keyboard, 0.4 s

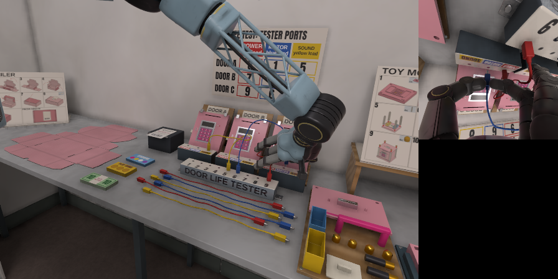R 266 308 699, 7 69 72, -99 -1 11, 5, tips 0 -17 157, 30 93 177, 0 12 160, -30 93 177. Base. Camera 402, 2 34 94, 100 -5 0

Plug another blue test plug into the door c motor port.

> a1 f8 w8 i1 x5
